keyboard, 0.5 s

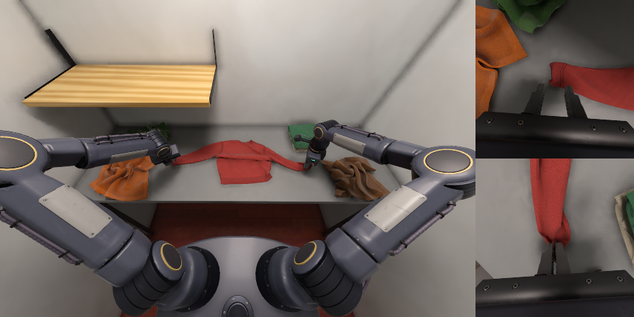R 335 629 449, 0 100 -1, 39 0 92, 4. L -323 605 458, -19 91 36, 89 0 45, 33. Base. Head 0 52. Camera 1468, 0 79 61, 100 0 0

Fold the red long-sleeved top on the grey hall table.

R> a2 s1 e6 z26 L> d37 r5 s20 k2 e8
